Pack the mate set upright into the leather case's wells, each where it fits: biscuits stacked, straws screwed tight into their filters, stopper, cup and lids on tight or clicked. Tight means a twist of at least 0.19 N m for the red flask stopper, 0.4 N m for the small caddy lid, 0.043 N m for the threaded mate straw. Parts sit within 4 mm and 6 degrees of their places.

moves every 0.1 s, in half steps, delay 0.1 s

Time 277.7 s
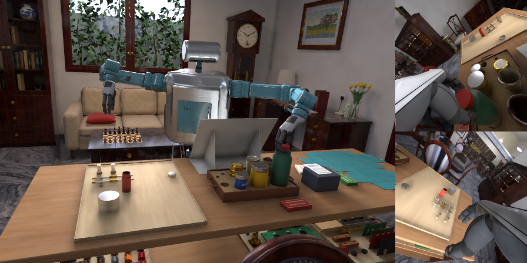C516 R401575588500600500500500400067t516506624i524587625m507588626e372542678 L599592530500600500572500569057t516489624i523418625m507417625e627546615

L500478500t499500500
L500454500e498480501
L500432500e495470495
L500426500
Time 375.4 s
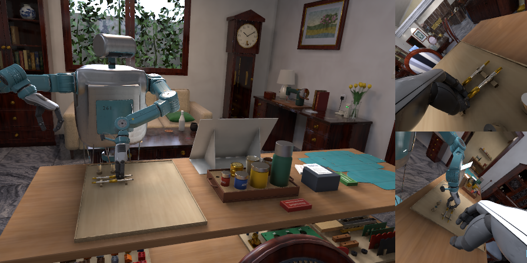C516 R364580516500600500599500511029t515525625i524569625m506569625e289545557 L426636533500600500471500596004t515463624i524444625m506444625e472564603

hold
R520492512500490500500 L500476503498500507500t501490497i499506498m499505498e513480503
R543484527500476500500 L499454506496502514500
R565476542500456500500 L500450510489504534500
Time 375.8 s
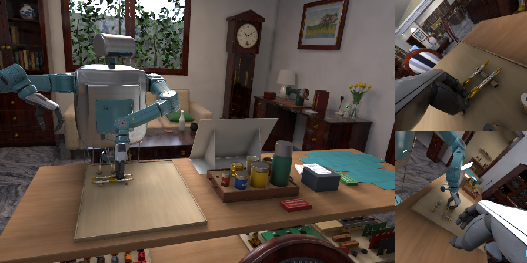C516 R365579517500600500599500513029t515525625i524569625m506569625e290545556 L425634534498600500471500596004t515463624i524445625m506444625e473563603

R579476549500440500500e572484459 L500462516485506554500t501489496m500505498
R587474553500432500500e588480456 L501466520483508565500
R588474557500430500500e598482459 L496466524485508567500
R586480559502432499500e605488464 L493472526486508568500
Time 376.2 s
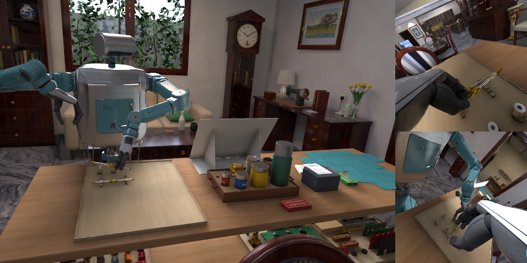C516 R380574526500600499587500550029t515525625i524569625m506569625e303542549 L424625536466594491475500597003t515463624i524445625m506445625e487563612

R588482557502432499500 L492472525486508568500
R588486557500432500500 L492474525486508568500
R588494557500432500500 L489478527486508568500
R581508552500434500500e621496499 L487480526487508570500
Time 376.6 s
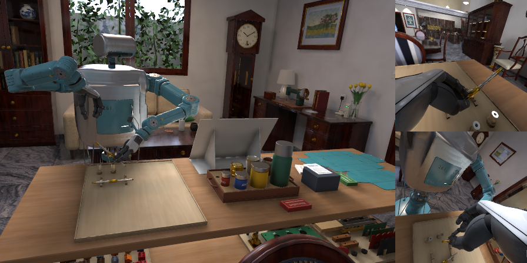C516 R398570539500600500552500585029t515525625i524570625m506569625e326540543 L421618541426566486481499598003t515463624i524445625m507445625e498573626

R571522546500440500500e609502507 L487482526489508569500
R549532532500458500500e574506509 L488488523491508564500
R528536518500476500500e541514506 L486496521491508559500
R509526505 L485506517494506543500
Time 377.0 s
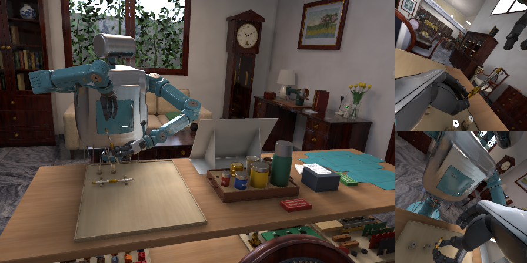C516 R413574548500600500513500599029t515525625i524570625m506569625e348540544 L418613547404523487486500599003t515463624i524445625m507445625e500579631

L490518513497504528500
R500500500 L495512507499502514500
R500500500500500500500
R500500500
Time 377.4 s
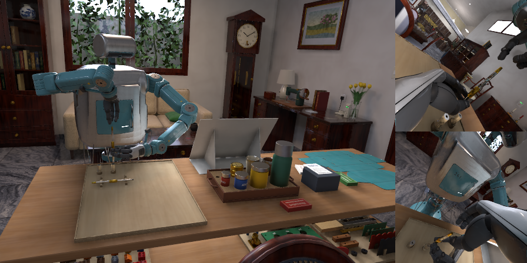C516 R414577549500600500509500600029t515525625i524570625m506569625e350542544 L415614549401500490490500599003t515463624i524445625m507445625e496584631

hold
hold
L500504500
L497508500501500502500
L497512500
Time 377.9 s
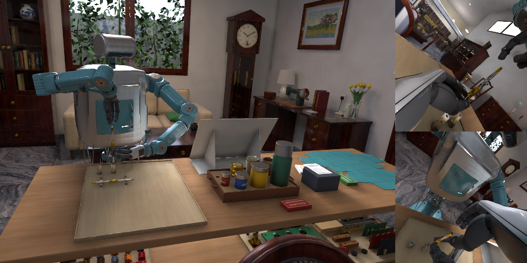C516 R414577549500600500509500600029t515525625i524570625m506569625e350542544 L415615549401500489489500599003t515463624i524445625m507445625e496584630

L498510501
L500508500
L500506500
L500504500
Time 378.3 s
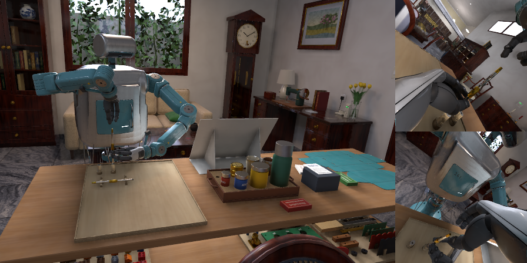C516 R414577549500600500509500600029t515525625i524570625m506569625e350542544 L415616549401499489489499599003t515463624i524445625m507444625e495585630

hold
hold
L500500500
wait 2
R500508500500484500500 Lt501495499i499503499m500503499
R500520500500466500500 Lt499500500i500501500m500501500
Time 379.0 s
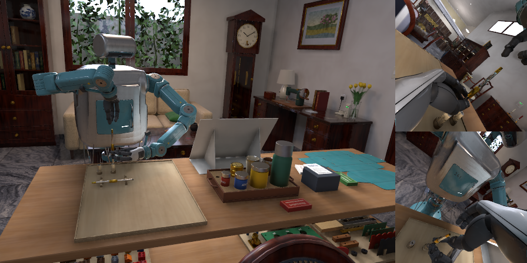C516 R414577549500600500509500600029t515525625i524570625m506569625e350542544 L415617549401499489489499599003t515463624i524445625m507444625e495585630

R501528502500450500500 Lt500501500i500499500m500499500
R501532502500440500500e548492515 L500502500500500497500t500501500i500498500m500498500
R501534502500434500500e549474519 L500514500502500483500t500501500i500497500m500497500
R500534500498434501500t500504500i500498500m500497500e543472521 L500528500502500467500t500502500i500497500m500497500
